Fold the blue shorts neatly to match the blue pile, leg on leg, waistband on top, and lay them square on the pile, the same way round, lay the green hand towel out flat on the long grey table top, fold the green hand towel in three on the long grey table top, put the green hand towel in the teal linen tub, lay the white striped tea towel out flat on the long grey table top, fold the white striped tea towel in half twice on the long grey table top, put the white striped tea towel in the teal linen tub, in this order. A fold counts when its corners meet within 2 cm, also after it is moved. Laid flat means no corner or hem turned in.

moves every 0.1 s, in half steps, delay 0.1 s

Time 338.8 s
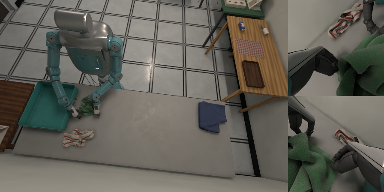C567 R363844341531595507534496406003t516539623i521557625m504557625e314770421 L404845346500600500489500599000t514455622i521447624m504447624e452782422

L503504484502504500500
L503504484
L503504484500502500500
L503504486500502500500
L503504488
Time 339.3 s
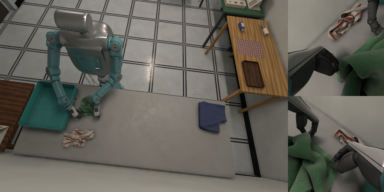C567 R363844341531595507534496406003t516539623i521557625m504557625e314770421 L405845342500600500491500600000t514455622i521447624m504447624e452781419

L501504492500502500500
L502504496
hold
hold
L500498500
L502496500t502496498i499504498m500501500
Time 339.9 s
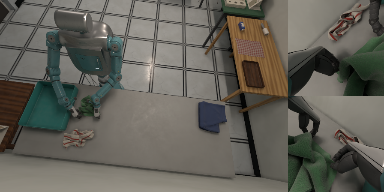C567 R363844341531595507534496406003t516539623i521557625m504557625e314770421 L405845340500600500492500600000t514455622i521447624m504447624e451780418

L502492498t501503501i499500500m500497501
L502488498t501509502i500495501m500495501
L502486496t501512502i500492501m500492501
L504486496500502500500t501507502i500496501m500496501
L506486495500504500500t500508501i500493501m500493501
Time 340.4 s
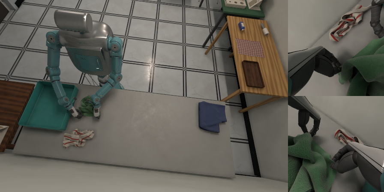C567 R363844341531595507534496406003t516539623i521557625m504557625e314770421 L405843340500600500492500600005t515462624i521443625m504443625e452780418

L508486495500506500500t500503500i500498500m500497500
L508486495500510500500t500507500i500493500m500493500
L508488495500514500500t500501500i500499500m500499500
L510488495500516500500t500506500i500494500m500495500
L509490493498518500500t500502500i500499500m500499500
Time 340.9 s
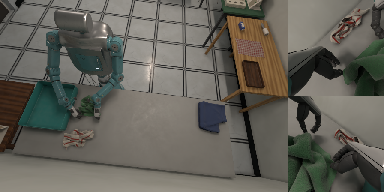C567 R363844341531595507534496406003t516539623i521557625m504557625e314770421 L407839338500600500500500600021t515471625i521435626m504435625e456780417

L509492493500518498500t500507500i500493500m500493500
L510492495500518500500t500501500i500499500m500499500
L510494495500516500500t500506500i500494500m500494500
L508496495500512500500t500505500i500495500m500495500
hold
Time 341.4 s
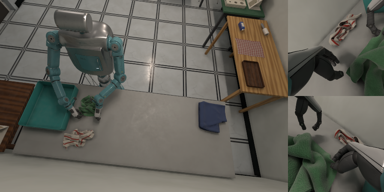C567 R363844341531595507534496406003t516539623i521557625m504557625e314770421 L410837337500600500516500599030t515476625i521430626m504430625e462779415

hold
hold
hold
R502486502498502500500 L508492503500500504500
R503470506498506502500t500504499i500496499 L516480505501502510500
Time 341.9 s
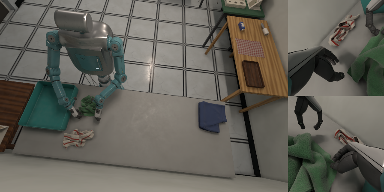C567 R363844341531595507534496406003t516539623i521557625m504557625e314770421 L410837337500600500518500598040t515480625i521426626m504425625e463779415

R505454510498510502500 L527470508501500516500
R507442511496512502500 L533464509502500520500
R509432513494512505500 L541464514504500524500
R511426515494514505500t500506498i500495498 L546466516504500526500
R514426519494516505500t500508498i500494498m500497499 L548478520503500530500
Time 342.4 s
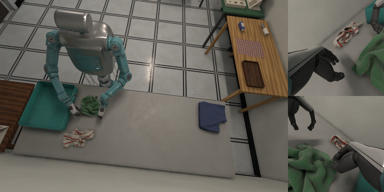C567 R364830344529596500525493403003t516539623i521557625m504557625e307771427 L418828339483599502518501598040t515480625i521426626m504425625e475779419

R516430521492516505500t500509497m500496498 L548490522503500532500t500501500
R518432522492514503500t500510497i499492497 L548500522503500534500
R520436522494514503500t501512496i499491497m501495498 L548502524505498532500t500502500i500499500m500499500
R522438522494514503500i499490496 L547504526505498532500
R524442524492512503500t501512495 L545504526505498532500t500502500i500498500m500498500
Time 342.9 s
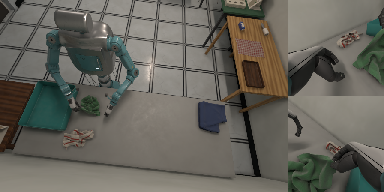C567 R369812349525596491512488401002t516541623i521557625m504557626e307775434 L430826345456590505517503598041t515481625i521425626m504425625e492777428

R526446526492510503500t501508497i500493497m500496498 L545506526505496534500
R526450526494510503500t500504499i500495499m500497499 L543508528507496534500t500502500i500498500m500498500
R528452526494510503500 L541510530507496532500
R528456526494510503500 L541510530507496532500t500502500i500498500m500498500
R526462526494510503500 L537510529509496529500
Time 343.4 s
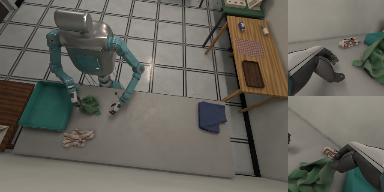C567 R375798355521596482502481402003t516540624i521557626m504557626e312778436 L440827353432573507513503599046t515484625i521423626m504423625e504771434

R524468524494508503500i500495498m500496498e522506496 L530508525507496528500t500502500i500498500
R520476518496506502500 L522506522506498522500m500499500
R515484513 L516506517503498516500e493508515
R509492507 L509504507
L502502504500500504500
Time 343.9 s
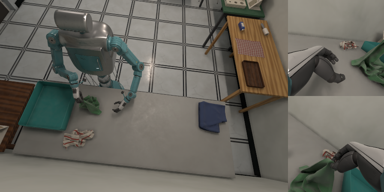C567 R381791360519596478497478402002t515539624i521557626m504557626e318780435 L447829358419558508510500600050t515485625i521421626m504421625e504773442

R500500500498500500500
R500500500 L500500500
hold
hold
R500498500 L500496500
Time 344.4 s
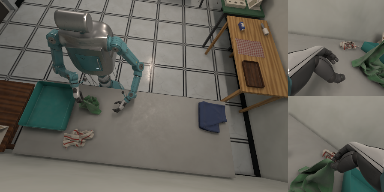C567 R381791360518596477497477403002t515539624i521557626m504557626e318780435 L447829359418557508510500599050t515486625i521421626m504421625e503773442

R500488500e515496511 L500488500e492494505
R502474500e526488518 L500476500e483488508
R502464500e526474520 L500464500e481476508
R500456500e524468518 L500454500e487468507
R498446500e525464514 L500446500e491462509
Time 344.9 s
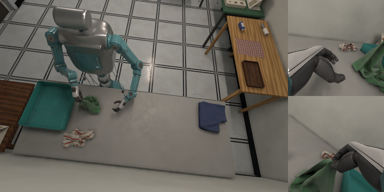C567 R381785360519596477497477403002t515539624i521557626m504557626e322777438 L447822358418557508510500599050t515486625i521421626m504421625e501770443

R500450500e519462510 L498450500e491462507
R500454500e515460509 L500454500e490462505
R500458500e515462511 L500456500e490462503
R500456500e513462509 L500456500e492462503
R500460500e511462509 L500460500e492464503
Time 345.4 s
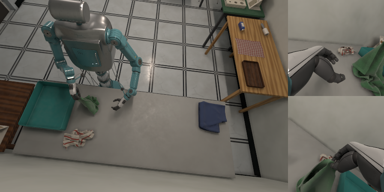C567 R381772360518596477497477403003t515539624i521557625m504557626e327767441 L447809358418557508510500599050t515486625i521421626m504421625e499760445

R500460500e511462509 L500462500e492464503
R500458500e513462509 L500460500e492462503
R500458500e511460507 L500458500e492462503
R500460500e511460507 L500460500e492462503
R500460500e513462509 L500460500e492462503
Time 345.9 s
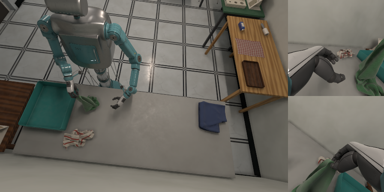C567 R381762360518596477497477403003t515539624i521557625m504557626e330757443 L447800358418557508510500599050t515486625i521421626m504421625e497750445

R500460500e513462509 L500460500e492462501
R500460500e515462509 L500460500e490462503
R500460500e517462511 L500460500e490464503
R500466500e515462513 L500466500e486466501
R500478500e513470515 L500478500e484472499
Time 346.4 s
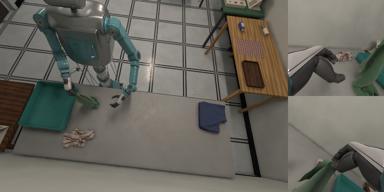C567 R381750360519596477497477403003t515539624i521557625m504557625e334747446 L447788358418557508510500599050t515486625i521421626m504421625e495740446

Re513486513 Le488488499
hold
hold
L500498500
hold
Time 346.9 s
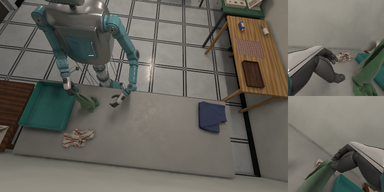C567 R381749360518596477497477403003t515539624i521557625m504557625e336743448 L447786358418557508510500599050t515486625i521421626m504421625e492737446

hold
hold
hold
hold
hold
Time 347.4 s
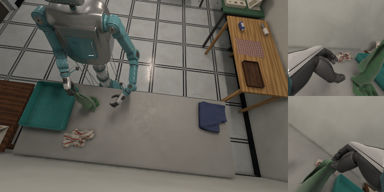C567 R381748360518596477497477403003t515539624i521557625m504557625e336743448 L447786359418557508510500599050t515486625i521421626m504421625e492737446

hold
hold
hold
hold
hold
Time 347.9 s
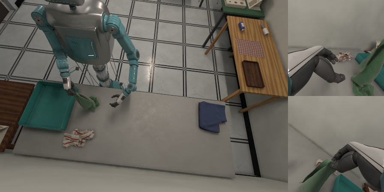C567 R381748360518596477497477403003t515539624i521557625m504557625e336743448 L447786359418557508510500599050t515486625i521421626m504421625e492737446

hold
hold
hold
hold
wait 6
R500498498 L500500496 B499500500
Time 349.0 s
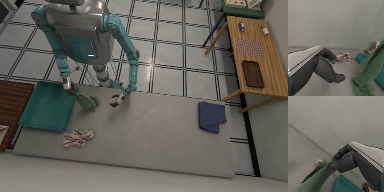C567 R381748360518596477497477403003t515539624i521557625m504557625e336743448 L447786359418557508510500599050t515486625i521421626m504421625e492737446

R499498494 L499500494 B497500500
R499500490 L499500490 B495500500
R499500486 L499500488 B493500500
R498500482 L499500484 B491500500
R498498478 L498500480 B489500499
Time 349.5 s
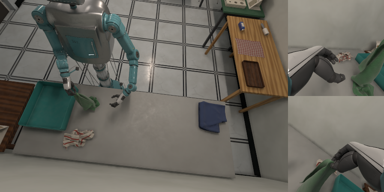C567 R381748360519596477497477403003t515539624i521557625m504557625e336743448 L447786358418557508510500599050t515486625i521421626m504421625e492737446

R498498476 L498500476 B488500499
R498500476 L498498474 B487500500
R497500472 L497500472 B486500500
R497500470 L497500470 B485500499
R497498468 L497500468 B485500499
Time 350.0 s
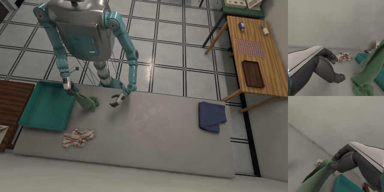C567 R381748360518596477497477403003t515539624i521557625m504557625e338741450 L447786359418557509510500599050t515486625i521421626m504421625e490737446

R497498468 L499498468 B485500500
R497500466 L499500468 B484500500
R497500466 L499500466 B484501500
R497498468 L497500468 B484501499
R499500470 L497500470 B485500499
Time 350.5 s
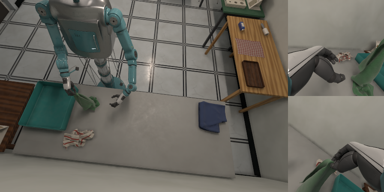C567 R381748360518596477497477403003t515539624i521557625m504557625e339739452 L447786358418557509511500599050t515486625i521421626m504421625e488735445

R499500470 L497500470 B485500499
R497500472 L497500472 B486500500
R498498476 L498500476 B488500500
R498498478 L498500478 B490500500
R498500480 L498500480 B491500500
